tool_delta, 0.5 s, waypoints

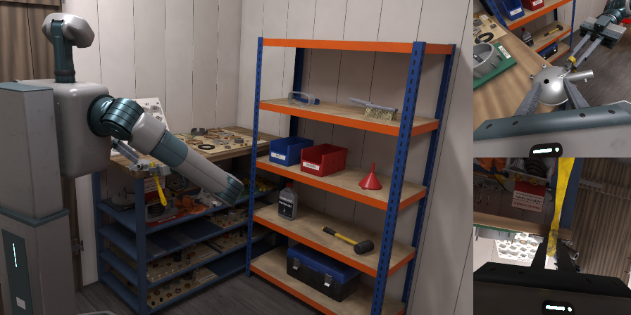R -365 596 1801, -70 29 66, -68 4 -73, 21. L -466 565 1864, 75 65 11, 14 1 -99, 58. Base. Camera 1470, 1 28 96, 100 -4 0

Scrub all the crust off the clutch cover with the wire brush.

R485488486488505501479 L491500508500497499499 B500500500
